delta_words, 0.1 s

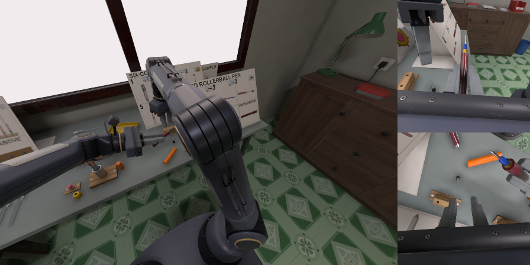R -138 381 443, -6 100 0, -55 -4 -84, 24. L -147 378 348, 87 26 41, 42 0 -91, 12. Base. Camera 527, 0 71 70, 100 0 0

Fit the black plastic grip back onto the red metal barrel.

R left 1 down 52 away 8 ccw 8 tipright 3 L right 0 tipaway 0 close 12 B500500500
